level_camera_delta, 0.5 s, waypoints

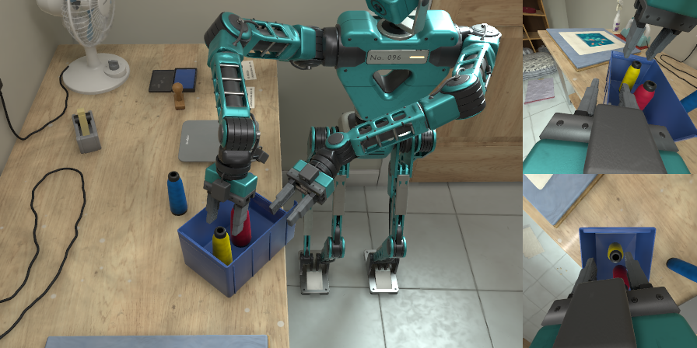R -78 912 741, -15 95 -26, -86 0 51, 53. L 46 940 787, -64 24 -73, -75 0 66, 40. Camera 1075, 0 72 69, 100 0 0

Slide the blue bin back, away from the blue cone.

R582476510480520514486 L550452556500500500554
